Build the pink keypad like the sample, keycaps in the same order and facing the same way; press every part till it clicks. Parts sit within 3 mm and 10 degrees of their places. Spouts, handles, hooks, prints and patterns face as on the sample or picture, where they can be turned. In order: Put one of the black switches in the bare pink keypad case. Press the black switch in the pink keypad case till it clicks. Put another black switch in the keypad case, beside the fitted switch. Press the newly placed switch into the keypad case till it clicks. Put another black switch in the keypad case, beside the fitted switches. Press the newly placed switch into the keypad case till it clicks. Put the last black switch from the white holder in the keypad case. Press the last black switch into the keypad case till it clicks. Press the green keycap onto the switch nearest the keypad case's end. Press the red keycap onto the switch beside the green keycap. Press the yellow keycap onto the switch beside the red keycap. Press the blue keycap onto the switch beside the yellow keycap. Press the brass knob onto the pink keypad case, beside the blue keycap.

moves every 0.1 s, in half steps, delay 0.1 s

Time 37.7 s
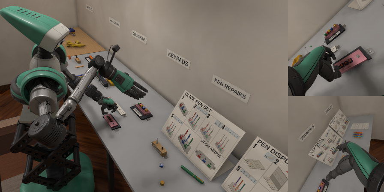C533 R501627470550559563566520428096t515488623i521606624m504606625r487607622l472604602e421631390 L458716531500600499415500447013t517472606i518433608m506457573r490460565l478461558e389696584

L510498602500502500500m500500501
L512504612500502500500
L512512612501504502500
L512520606
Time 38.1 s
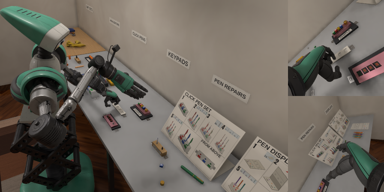C533 R501627471550559563566520428096t515488623i521606624m504606625r487607622l472604602e421631390 L460715553500600499414499449014t517473606i518433608m506457574r490460566l479461560e383693599

L509528587500502500500
L505532560
L500528531e492488515
L499516512
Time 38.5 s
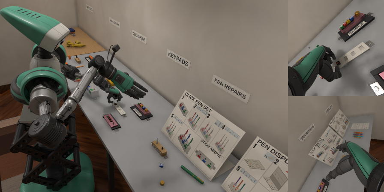C533 R501627471550560563566520428096t515488623i521606624m504606625r487607622l472604602e421631390 L462721569499600499413499450014t517473606i518433608m506457574r490460566l479461560e374688609

L498506501
hold
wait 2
L501512502t500497500i500503500
L504522503502500499500t500495500i500505500
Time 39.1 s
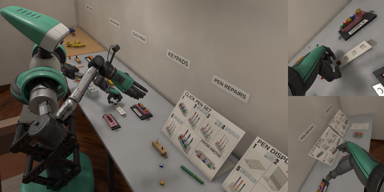C533 R501627471550560563566520428096t515488623i521606624m504606625r487607622l472604602e421631390 L462722569500600499414499450014t517473606i518433608m506457574r490460566l479461560e373687611

L503526501i500505500
L500520500i500506500
L497512499i501506500
Lt500499500i501506500
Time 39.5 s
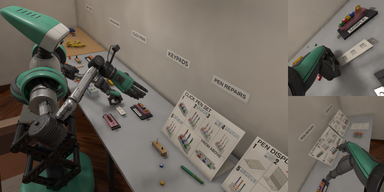C533 R501627471550560563566520428096t515488623i521606624m504606625r487607622l472604602e421631390 L463726570500600500414500450006t517469606i518438608m506457574r490460566l479461560e372688610

Lt500503500i501505500
Lt500500499i500501499
Lt500497498i500502498m500500498r500500498l500500499
Lt501493497i501504497m500500497r500500497l500500497
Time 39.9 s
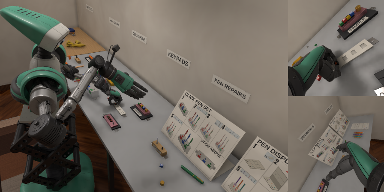C533 R501627471550560563566520428096t515488623i521606624m504606625r487607622l472604602e421631390 L464726570500600500414500450005t517470606i519443608m506457574r490460566l479461560e372688610

L497502499m500500497
L497490499t501495498i501506497m500500497r500500497l501500497
L497476495m500500497r500500497l501499498
L495464480i501507497m500500497l501499498
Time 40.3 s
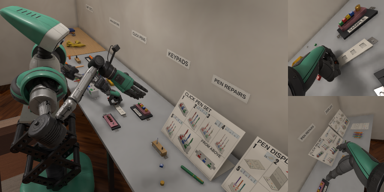C533 R501627471550560563566520428096t515488623i521606624m504606625r487607622l472604602e421631390 L463725570500600500414500450003t518467606i519442608m506457571r490460563l479461557e372688610

L489462459m500500497r500500497l500500498
L481468434
L475476412t500496498m500500497r500499497l500500498
L474486401e549524440
